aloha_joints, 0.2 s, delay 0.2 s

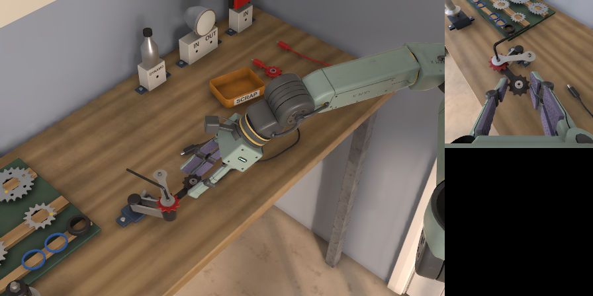R joints 86 104 -75 131 -84 52 22, 693 -23 83, 58 33 -74, 50 -87 0, 43. Torso joints 548. Camera 360 633 940, 27 -63 -72, -92 -39 0
[1.510, 1.812, -1.304, 2.292, -1.472, 0.912, 0.384, 0.36, 0.548]

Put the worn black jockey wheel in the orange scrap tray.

[1.506, 1.814, -1.305, 2.289, -1.472, 0.913, 0.384, 0.27, 0.548]
